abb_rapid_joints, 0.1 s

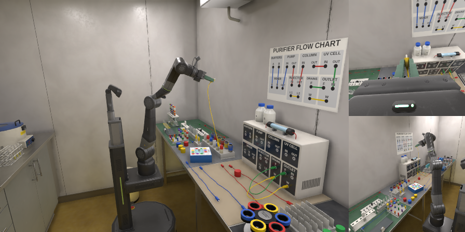R joints 49 22 13 43 90 -25, 486 -336 591, 91 -2 -42, -2 -100 -1, 13. Torso joints 306. Base. Camera -123 -1567 683, 26 94 -23, 96 -28 -4
MoveAbsJ [49.1,21.9,12.7,42.5,89.9,-24.6], vmax, fine, tool0;
g_MoveTo 12.7;
Set_torso [306.4];
Set_base [0.0,0.0,0.0];

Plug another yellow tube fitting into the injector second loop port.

g_MoveTo 0.0;
